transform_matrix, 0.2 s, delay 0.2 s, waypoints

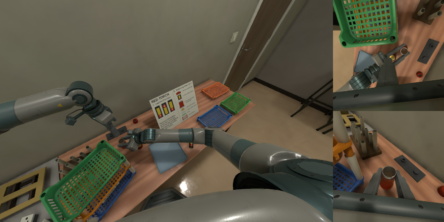R 526 187 85, 33 75 -58, 92 -40 0, 39. L 474 158 270, -9 -14 -99, 71 69 -16, 0. Base. Camera 132 -18 776, 64 -17 -75, -25 -97 0
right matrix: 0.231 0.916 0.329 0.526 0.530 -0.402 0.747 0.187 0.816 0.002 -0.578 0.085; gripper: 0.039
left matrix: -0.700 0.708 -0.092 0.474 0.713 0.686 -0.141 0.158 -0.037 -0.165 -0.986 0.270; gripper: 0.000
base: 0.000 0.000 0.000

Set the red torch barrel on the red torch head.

right matrix: 0.229 0.919 0.321 0.533 0.536 -0.395 0.747 0.104 0.813 0.001 -0.583 0.133; gripper: 0.000
left matrix: -0.899 0.410 -0.151 0.485 0.437 0.852 -0.288 0.155 0.010 -0.325 -0.946 0.234; gripper: 0.040
